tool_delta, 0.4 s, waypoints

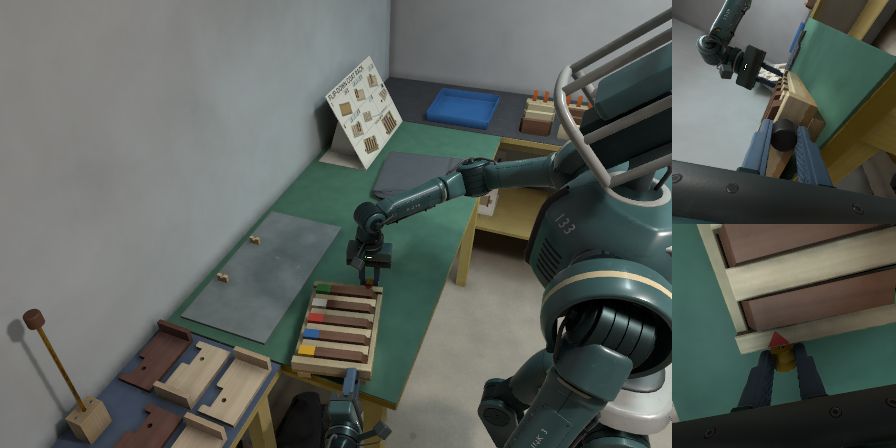R 55 944 987, 0 100 -1, -99 0 17, 24. L 4 950 695, 16 0 99, 18 98 -3, 25. Base. Camera 989, -2 60 80, 100 3 0

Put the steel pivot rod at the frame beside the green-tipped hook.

R505500499500501501477 L500500499500500500475
